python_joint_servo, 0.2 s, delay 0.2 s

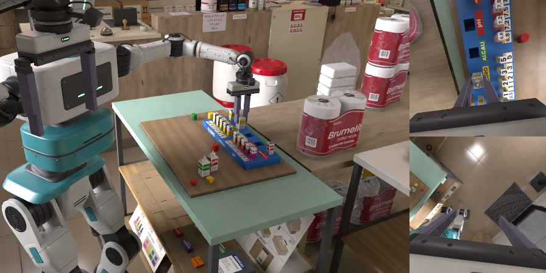R joints -19 142 43 74 -44 110 -158, 410 -332 458, 0 0 -100, 0 -100 0, 128. L joints 81 87 -86 77 -89 85 -47, 380 615 77, 0 -1 -100, -62 -79 1, 29. Torso joints 339. Base. Camera 986 -836 788, -42 79 -45, 87 49 3
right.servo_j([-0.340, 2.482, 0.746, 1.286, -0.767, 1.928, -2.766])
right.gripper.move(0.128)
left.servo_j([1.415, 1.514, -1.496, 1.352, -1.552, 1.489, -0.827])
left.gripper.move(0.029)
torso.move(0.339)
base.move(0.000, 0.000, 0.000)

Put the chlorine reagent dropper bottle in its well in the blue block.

right.servo_j([-0.341, 2.483, 0.746, 1.286, -0.767, 1.928, -2.766])
left.servo_j([1.386, 1.508, -1.511, 1.346, -1.545, 1.444, -0.828])
left.gripper.move(0.020)
